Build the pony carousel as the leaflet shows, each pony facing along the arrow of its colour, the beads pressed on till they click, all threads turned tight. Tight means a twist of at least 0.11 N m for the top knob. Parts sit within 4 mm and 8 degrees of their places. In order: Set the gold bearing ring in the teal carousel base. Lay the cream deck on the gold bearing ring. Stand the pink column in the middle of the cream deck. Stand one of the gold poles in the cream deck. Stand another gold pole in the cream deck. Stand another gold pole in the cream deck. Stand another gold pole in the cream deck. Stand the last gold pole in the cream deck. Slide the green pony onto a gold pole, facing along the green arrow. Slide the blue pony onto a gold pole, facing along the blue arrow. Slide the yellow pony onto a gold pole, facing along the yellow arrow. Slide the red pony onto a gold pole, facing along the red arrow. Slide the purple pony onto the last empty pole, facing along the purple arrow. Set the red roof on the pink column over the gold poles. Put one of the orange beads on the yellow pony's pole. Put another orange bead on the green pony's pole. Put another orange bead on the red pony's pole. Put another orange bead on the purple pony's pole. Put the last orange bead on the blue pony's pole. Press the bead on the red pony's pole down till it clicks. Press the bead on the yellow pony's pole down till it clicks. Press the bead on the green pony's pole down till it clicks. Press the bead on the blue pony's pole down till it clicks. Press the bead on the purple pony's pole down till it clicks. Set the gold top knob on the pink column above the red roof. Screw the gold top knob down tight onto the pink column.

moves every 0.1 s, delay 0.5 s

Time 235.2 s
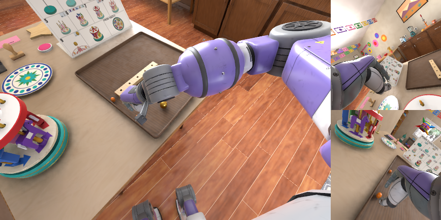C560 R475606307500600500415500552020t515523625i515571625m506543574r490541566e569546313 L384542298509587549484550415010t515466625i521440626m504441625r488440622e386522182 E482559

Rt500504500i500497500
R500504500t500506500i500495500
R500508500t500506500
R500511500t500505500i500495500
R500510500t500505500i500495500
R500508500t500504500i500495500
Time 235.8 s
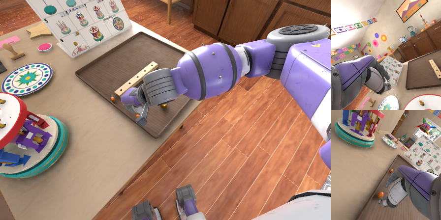C560 R475608308500600500415500552019t515523625i515570625m506543574r490541566e569547313 L384541298509587549484550415010t515466625i521440626m504441625r488440622e386522182 E482559

R500505500t500505500i501495500
Rt500505500i501495500
R500501500t500501500i500499500
Rt501505498i501495498m500500499
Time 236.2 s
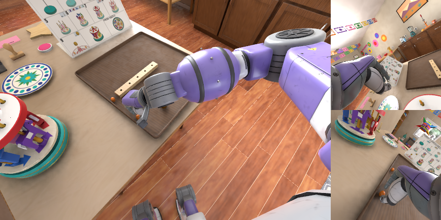C560 R475612308500600500415500552008t515531625i515564625m506543574r490541566e568550312 L384541298509587549484550415010t515466625i521440626m504441625r488440622e386522182 E482559

Rt501509497i501491497m500500497r500500497
Rt501510497i501490497
Rt501510497i501490497m500500497r500500497
Rm500500497r500500497
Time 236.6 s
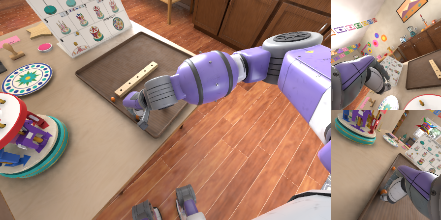C560 R475613308500600500415500552004t515533625i516561626m506543574r490541566e568550312 L384541298509587549484550415010t515466625i521440626m504441625r488440622e385522182 E482559

Rm500500497
R500498500t501510497m500500497r500501497
R500495500
R500492500m500500497r500501497
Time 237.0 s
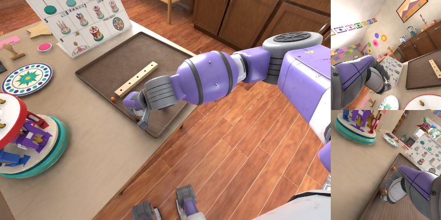C560 R475613308500600500415500552003t515534624i516560625m507543571r490541563e568550312 L384541298509587549484550415010t515466625i521440626m504441625r488440622e385522182 E482559

R500491500
R500490500m500500497r500501498
R500490500e499491503
R500494500
